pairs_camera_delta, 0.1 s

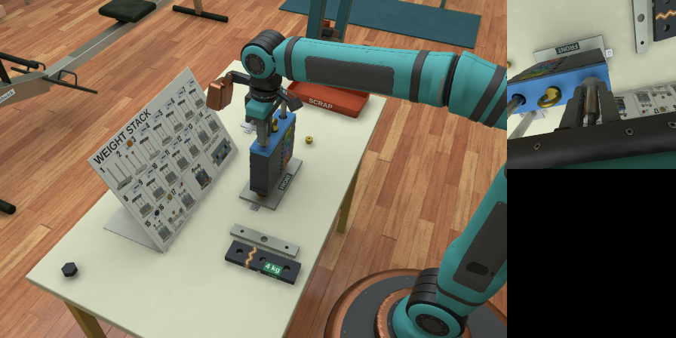R 27 -84 1066, 1 71 71, -43 64 -63, 20. Base. Camera 914, 0 -71 -71

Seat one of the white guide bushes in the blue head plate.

position x=+1 y=+12 z=+12 rotation rx=-0.1 ry=+0.1 rz=+0.0 | base forward=+0 left=+0 turn_left=+0.0
